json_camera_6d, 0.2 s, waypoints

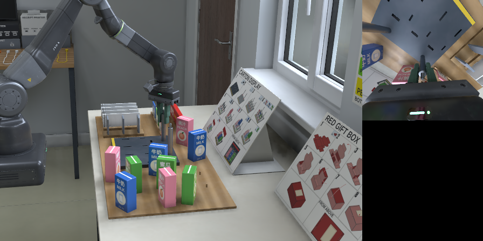R -66 -4 1899, -2 94 35, -83 -21 52, 18. Base. Camera 1575, 2 -94 -35
{"arm": {"position": [-0.066, -0.004, 1.899], "rotation": [-0.558, 0.278, -0.782, -0.829, -0.214, 0.516], "gripper": 0.018}, "base": [0.000, 0.000, 0.000]}

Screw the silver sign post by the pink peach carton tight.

{"arm": {"position": [-0.065, -0.003, 1.899], "rotation": [-0.695, 0.237, -0.678, -0.718, -0.253, 0.648], "gripper": 0.008}, "base": [0.000, 0.000, 0.000]}
